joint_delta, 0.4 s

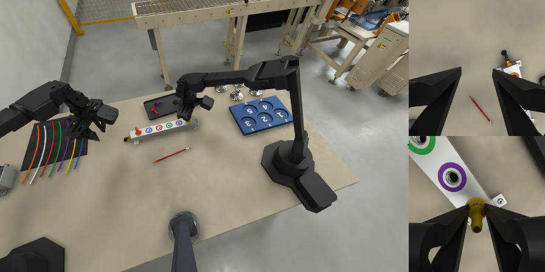R joints 40 27 86 0 66 168, 415 -170 45, 0 0 -100, 79 -61 0, 19. L joints 43 16 82 0 81 -78, 378 167 153, 0 -1 -100, 85 -52 1, 38. Camera -94 -29 657, 52 -23 -82, -40 -92 0

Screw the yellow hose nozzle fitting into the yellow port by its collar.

R500500500500500500515
